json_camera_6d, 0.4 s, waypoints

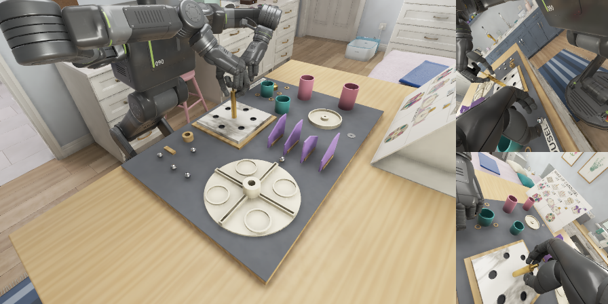R 13 -175 715, 5 76 65, 99 5 -13, 17, tips 15 31 124, 24 63 125, 7 63 125, -10 40 66, -21 39 59. L 75 -271 924, 5 76 65, 65 -52 55, 30, tips 15 -24 124, 24 -70 125, 6 -69 125, -10 -40 66, -21 -39 60. Base. Camera 1341, -5 -75 -66
{"right": {"position": [0.013, -0.175, 0.715], "rotation": [0.133, -0.650, 0.748, 0.990, 0.052, -0.132], "gripper": 0.017, "thumb": [0.015, 0.031, 0.124], "index": [0.024, 0.063, 0.125], "middle": [0.007, 0.063, 0.125], "ring": [-0.010, 0.040, 0.066], "little": [-0.021, 0.039, 0.059]}, "left": {"position": [0.075, -0.271, 0.924], "rotation": [-0.760, -0.395, 0.515, 0.648, -0.523, 0.554], "gripper": 0.030, "thumb": [0.015, -0.024, 0.124], "index": [0.024, -0.070, 0.125], "middle": [0.006, -0.069, 0.125], "ring": [-0.010, -0.040, 0.066], "little": [-0.021, -0.039, 0.060]}, "base": [0.000, 0.000, 0.000]}

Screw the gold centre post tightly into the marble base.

{"right": {"position": [0.015, -0.174, 0.713], "rotation": [-0.439, -0.575, 0.691, 0.897, -0.323, 0.301], "gripper": 0.017, "thumb": [0.015, 0.031, 0.124], "index": [0.024, 0.063, 0.125], "middle": [0.007, 0.063, 0.125], "ring": [-0.010, 0.041, 0.066], "little": [-0.021, 0.039, 0.059]}, "left": {"position": [0.075, -0.271, 0.925], "rotation": [-0.760, -0.395, 0.516, 0.648, -0.524, 0.553], "gripper": 0.030, "thumb": [0.015, -0.025, 0.125], "index": [0.024, -0.070, 0.125], "middle": [0.006, -0.069, 0.125], "ring": [-0.010, -0.041, 0.066], "little": [-0.021, -0.039, 0.060]}, "base": [0.000, 0.000, 0.000]}
